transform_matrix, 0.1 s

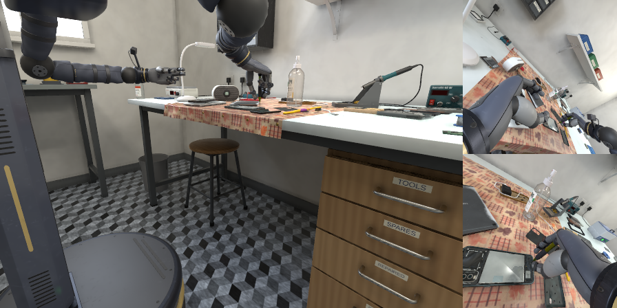R 590 -133 815, 20 5 -98, 92 -35 17, 17, tips 15 31 124, 24 63 126, 6 63 126, -10 40 66, -21 39 59. L 469 231 905, 29 -96 0, -96 -29 0, 35, tips 15 -22 124, 24 -72 125, 6 -72 125, -10 -40 66, -22 -39 59. Base. Camera -69 -724 856, 63 72 -29, 75 -66 0
right matrix: 0.330 0.922 0.204 0.590 0.937 -0.347 0.050 -0.133 0.117 0.175 -0.978 0.815; gripper: 0.017; thumb: 0.015 0.031 0.124; index: 0.024 0.063 0.126; middle: 0.006 0.063 0.126; ring: -0.010 0.040 0.066; little: -0.021 0.039 0.059
left matrix: -0.004 -0.957 0.289 0.469 0.000 -0.289 -0.957 0.231 1.000 -0.004 0.001 0.905; gripper: 0.035; thumb: 0.015 -0.022 0.124; index: 0.024 -0.072 0.125; middle: 0.006 -0.072 0.125; ring: -0.010 -0.040 0.066; little: -0.022 -0.039 0.059
base: 0.000 0.000 0.000

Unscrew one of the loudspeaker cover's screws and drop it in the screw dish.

right matrix: 0.436 0.879 0.192 0.589 0.893 -0.449 0.031 -0.134 0.113 0.158 -0.981 0.804; index: 0.025 0.062 0.126; middle: 0.006 0.063 0.125; ring: -0.010 0.040 0.065
left matrix: -0.002 -0.957 0.289 0.471 0.000 -0.289 -0.957 0.230 1.000 -0.002 0.000 0.904; thumb: 0.016 -0.022 0.124; index: 0.024 -0.071 0.125; little: -0.021 -0.039 0.059
